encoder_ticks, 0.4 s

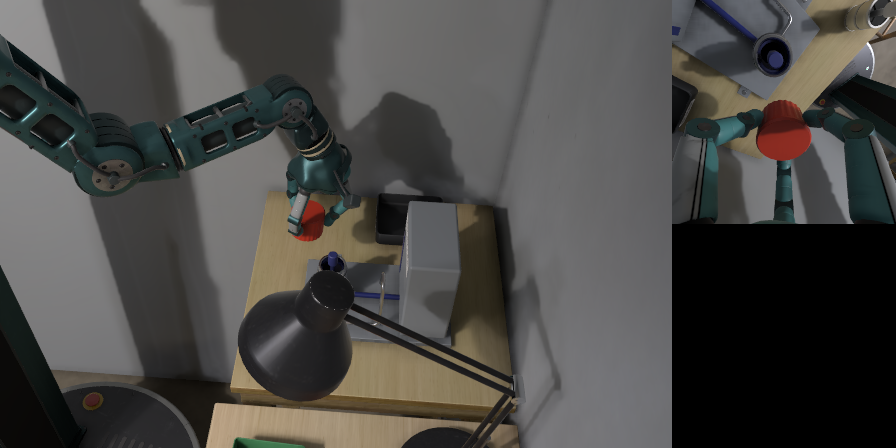R joints -43 23 75 -12 -71 -156, 425 305 933, -16 -6 -99, -93 -34 17, 50, tips 0 -34 152, 28 16 152, -29 17 152. Torso joints 832. Base. Camera 686 -498 1804, -18 67 -72, 96 28 3
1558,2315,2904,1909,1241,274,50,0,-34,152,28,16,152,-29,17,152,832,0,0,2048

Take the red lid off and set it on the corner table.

1475,2314,2704,1843,1413,428,35,0,-1,135,-10,-9,126,9,-7,127,832,0,0,2048
